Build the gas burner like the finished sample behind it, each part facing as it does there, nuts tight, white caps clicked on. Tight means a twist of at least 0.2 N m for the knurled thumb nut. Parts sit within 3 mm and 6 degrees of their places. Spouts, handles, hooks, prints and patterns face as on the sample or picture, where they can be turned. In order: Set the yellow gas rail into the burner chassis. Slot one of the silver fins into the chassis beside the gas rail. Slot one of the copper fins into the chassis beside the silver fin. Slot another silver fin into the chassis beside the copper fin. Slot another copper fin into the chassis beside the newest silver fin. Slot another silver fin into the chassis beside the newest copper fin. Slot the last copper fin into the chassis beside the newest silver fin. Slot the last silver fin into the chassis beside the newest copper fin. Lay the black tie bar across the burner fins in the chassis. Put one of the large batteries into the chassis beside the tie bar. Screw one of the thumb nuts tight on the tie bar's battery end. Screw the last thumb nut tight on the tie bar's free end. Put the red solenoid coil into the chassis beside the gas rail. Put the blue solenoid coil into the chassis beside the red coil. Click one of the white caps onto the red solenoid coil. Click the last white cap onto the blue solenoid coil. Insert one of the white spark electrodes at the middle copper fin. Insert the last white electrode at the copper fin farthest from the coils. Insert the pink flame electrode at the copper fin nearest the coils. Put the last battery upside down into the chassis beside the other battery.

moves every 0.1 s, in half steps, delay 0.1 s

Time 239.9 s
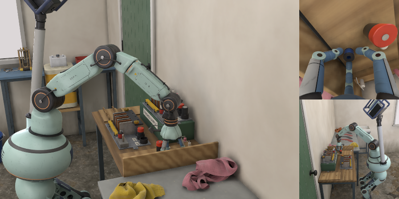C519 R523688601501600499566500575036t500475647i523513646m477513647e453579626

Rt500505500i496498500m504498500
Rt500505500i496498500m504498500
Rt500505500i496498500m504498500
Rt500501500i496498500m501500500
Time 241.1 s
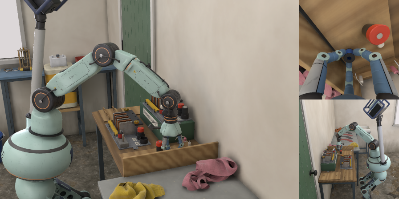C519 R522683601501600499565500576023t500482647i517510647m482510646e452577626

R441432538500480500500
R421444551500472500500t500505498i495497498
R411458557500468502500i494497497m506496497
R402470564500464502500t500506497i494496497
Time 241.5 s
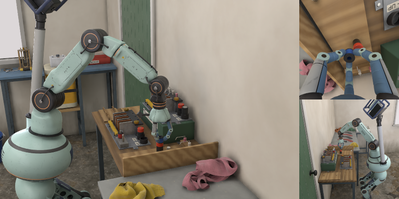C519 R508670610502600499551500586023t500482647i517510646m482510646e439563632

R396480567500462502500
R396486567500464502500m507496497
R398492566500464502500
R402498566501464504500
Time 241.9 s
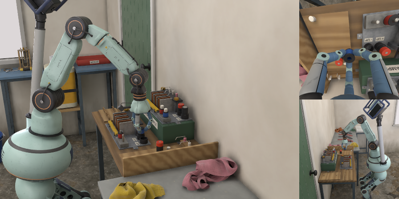C519 R486666625502600499526500597023t500482646i517510646m482511646e421550640

R414506555501470504500
R430516545500476502500
R450524532502482502500
R470528519502488502500t500504499i495497498m505496498
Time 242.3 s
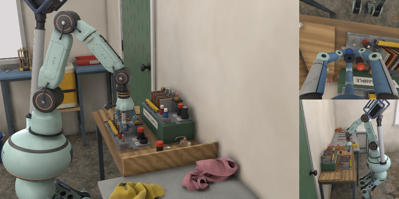C519 R468668636501600499505501600023t500482646i517510646m482511646e407544645

R486524509i496497498
R497514503i496498498m504496498
hold
R502502500m505497498
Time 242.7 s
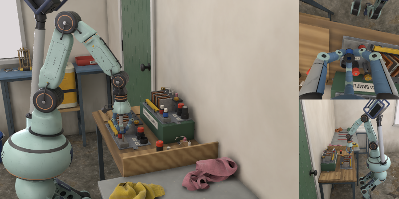C519 R465672638501600500501500600023t500482647i517510646m482510647e408544646

hold
hold
hold
hold
R500504500498500498500
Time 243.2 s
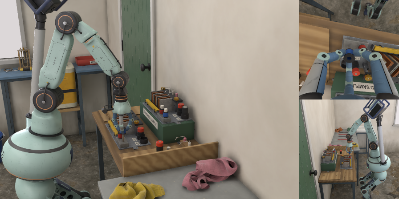C519 R465672638501600500501500600023t500482647i517510646m482510647e409544645

R500510500496500499500
R498512500496500499500
R500510500
R500510500498500500500
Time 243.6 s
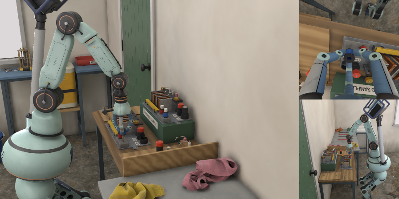C519 R465674638502600498502502600023t500482647i517510646m482510647e410545646

R500512500
R500512500
R500510500
R500510500
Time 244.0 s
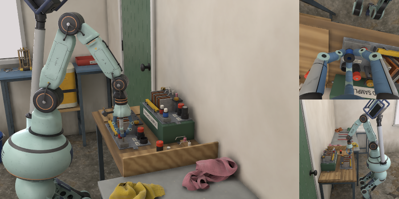C519 R465677638501600497501503600023t500482647i517510646m482510647e412545646

R500512500i497497498
R500512500
R500512500
R500510500
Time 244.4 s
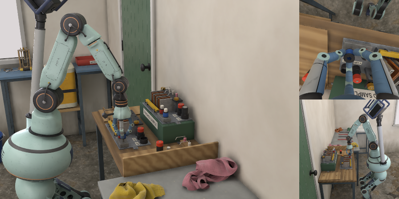C519 R465679638501600497502503600023t500482647i517510646m482510647e414546646

R500510500
R500512500
R500512500
R500510500
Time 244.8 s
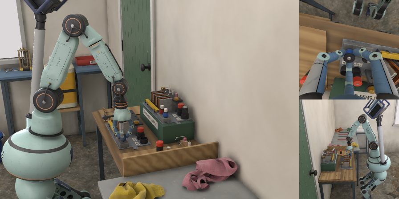C519 R465682638501600497502503600023t500482647i517510646m482510647e416547645

R500510500
R500510500
R500508500
R500504500
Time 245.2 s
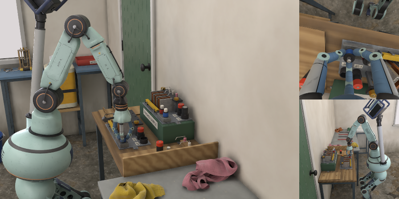C519 R465684638501600497502503600023t500482647i517510646m482510646e418548645

hold
R500500500t500505498i495497499m505496498
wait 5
R500500500t500503499i498499499m503498499
R500498500t500499500i499500500m501500500
R500496500t500498500i502501500m498501500
R500492500t500496500i504502500m496502500
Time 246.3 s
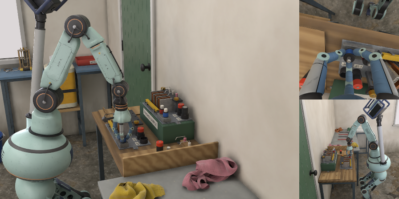C519 R465684638501600497502503600025t500481647i518510647m481511647e418548645

R500478500t500490500i508504500m493504500
R501466496t500492500i505503500m495503500
R504460481500506500500m498501500
R507462459500512500500
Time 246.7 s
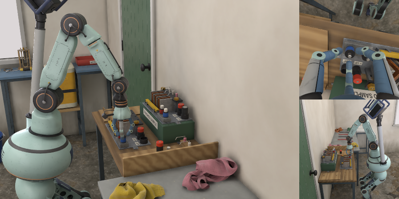C519 R466678637502600497502503600040t500472647i524514647m476514647e414546645

R513474429502520500500
R519488403502528500500
R522502390500532502500
R521508384500534502500
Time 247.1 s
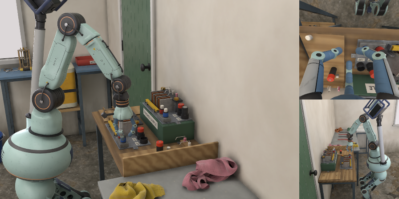C519 R469674620501600498519501598040t500472647i524514647m476514647e413546642

R521516384500534500500
R521522393500532500500
R517528406500528500500
R514534425500522500500
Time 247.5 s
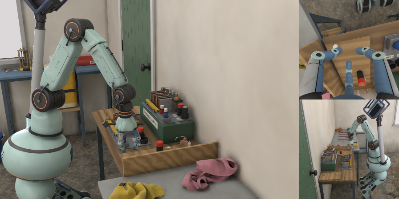C519 R473677595500600500543500590040t500472647i524514647m476514647e423551631

R509536451498514500500
R506536472498508500500
R502524489
R500514498
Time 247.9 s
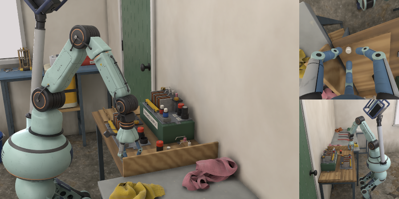C519 R475685586500600500551500586040t500472647i524514647m476514647e430557622

hold
hold
hold
R500508500t500506500i496497500m505497500
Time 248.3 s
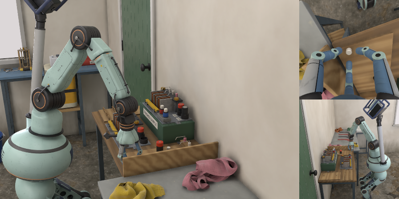C519 R475686586500600500551500586040t500472647i524514647m476514647e431558622

R500516500
R500518500t500506500i496497500m505497500
R500516500502500500500t500506500i496498500m505497500
R500512500t500506500i496498500m505497500
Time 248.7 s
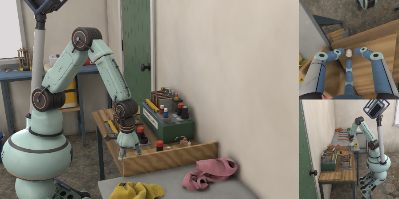C519 R475689586500600500551500586028t500478647i520511647m481511647e432559621

R500508500t500506500i495498500m505497500
R500504500t500506500i495498500m505497500
R500502500t500506500i495497500m505497500
Rt500506500i495497500m505497500
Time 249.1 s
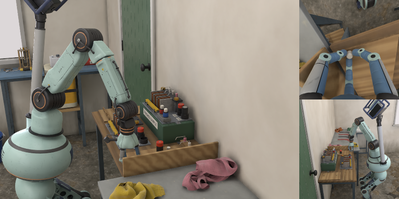C519 R475691586500600500551500586016t500486647i515509647m486508647e433560620

Rt500503498i497498498m504498498
Rt500506496i493496495m508495495
Ri492495495
Ri493496496
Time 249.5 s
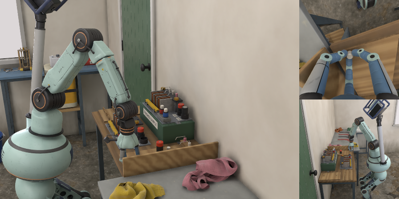C519 R475691586500600500551500586013t500487647i514508646m488507647e433560620

Rm507496496
R500496500
R499480504
R497462513500498500500
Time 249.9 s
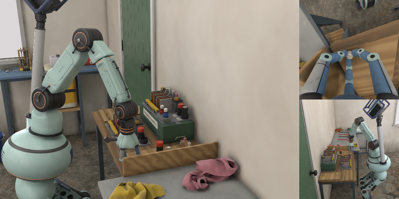C519 R475690586500600500551500586012t500487647i514508646m488507647e433560620

R491448541500494500500
R486442571500488500500
R480446599500484500500
R477456614500482500500
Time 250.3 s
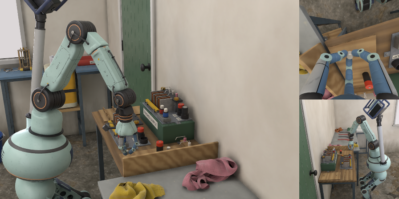C519 R473679597500600500546500589012t500487647i514508646m488507647e425553628

R474464621500482500500
R475470623500482500500
R475476623502480502500
R474482621502480502500
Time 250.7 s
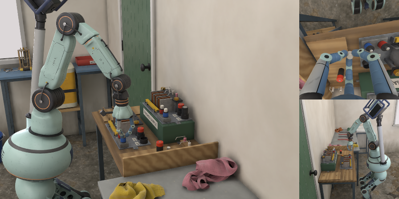C519 R467671624501600499533501594012t500487647i514508646m488507647e412545641

R478492610502482500500
R481502595502486500500
R487516569502490502500
R493526541502494502500
